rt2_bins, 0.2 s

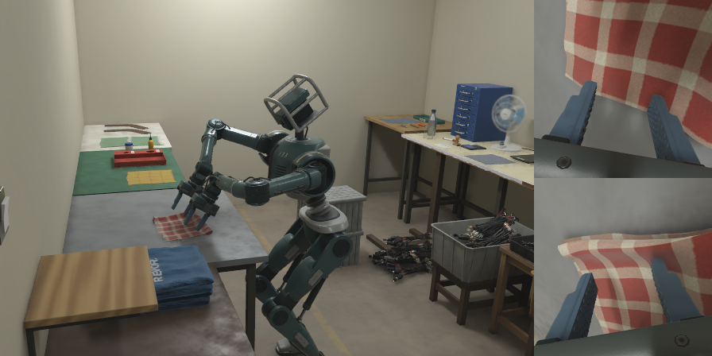R 535 -102 848, 53 5 -84, -84 -6 -54, 51. L 512 85 846, 53 4 -85, -84 -5 -53, 49. Base. Camera 833 2000 1639, -30 -91 -29, -95 31 2

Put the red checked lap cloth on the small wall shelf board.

0 132 128 121 128 128 128 137 132 128 122 128 128 128 142 128 128 128
